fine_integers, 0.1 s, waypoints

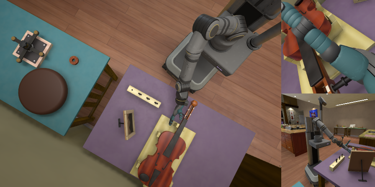R 569 153 70, 17 95 -27, 80 -29 -53, 81, tips 103 6 29, 23 121 82, 4 129 85. Base. Camera 679 -83 1108, -6 -5 -100, -67 74 0
56883,15304,7021,-17669,-7608,-8042,8060,10318,605,2950,2263,12060,8164,397,12912,8527,0,0,0

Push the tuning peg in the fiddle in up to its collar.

56543,18058,7279,-17761,-7652,-8085,8009,10330,566,3007,2213,12120,8061,351,12854,8492,1,9,-3
